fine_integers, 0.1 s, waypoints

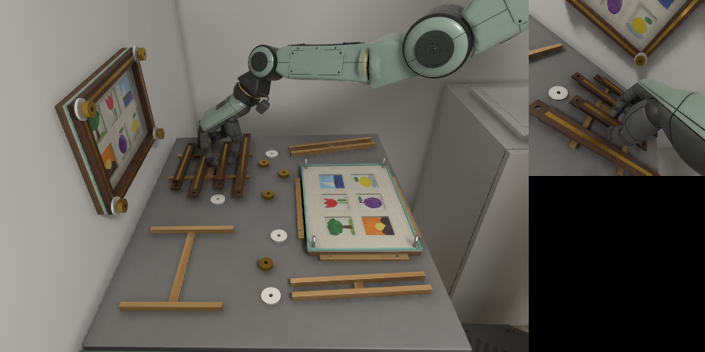R 823 102 809, 0 0 -100, 85 52 0, 17, tips 19 38 149, 31 74 150, 8 74 150, -14 50 70. Base. Camera 286 685 1306, 47 -66 -58, -83 -55 -4
82317,10184,80852,15324,27386,-37,1691,1928,3779,14861,3091,7354,14984,768,7405,14966,-1359,4991,6976,0,0,0

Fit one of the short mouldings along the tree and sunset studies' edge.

81674,10357,83214,15329,27396,-37,313,2101,5355,14378,2979,6589,14739,727,6731,14685,-1358,5065,6808,8,0,-7
